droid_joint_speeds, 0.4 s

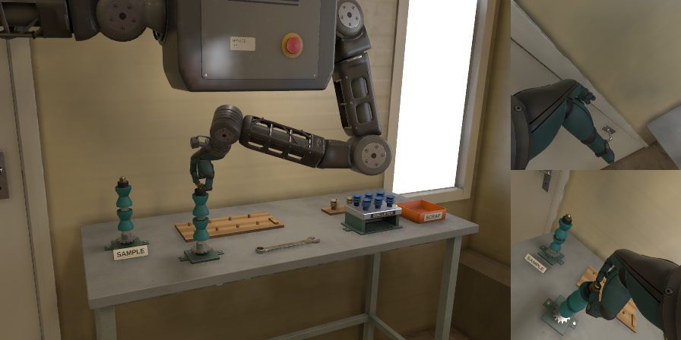R joints -13 17 -73 127 -45 -87 59, 202 41 193, 8 0 -100, 99 13 8, 12, tips 18 28 107, 18 65 108, 7 45 62, -10 43 55. L joints 19 85 13 115 83 -88 24, 456 444 598, 0 0 -100, -100 0 0, 96, tips 15 12 123, 21 -106 124, 4 -106 125, -13 -107 122. Torso joints 564. Base. Camera -863 361 509, 89 -40 -23, -41 -91 1

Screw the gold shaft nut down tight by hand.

[0.84, 0.67, -0.07, 0.22, 1.83, 0.92, -1.41, 0.88, 0.000, 0.000, 0.000, -0.003, 0.002, 0.000, -0.001, -0.005, 0.023, 0.000, -0.006, 0.021, 0.00, 0.00, 0.00, 0.00, 0.00, 0.00, 0.00, 0.00, 0.000, 0.000, 0.000, 0.000, 0.000, 0.000, 0.000, 0.000, 0.000, 0.000, 0.000, 0.000, 0.001, 0.000, 0.000, 0.000]
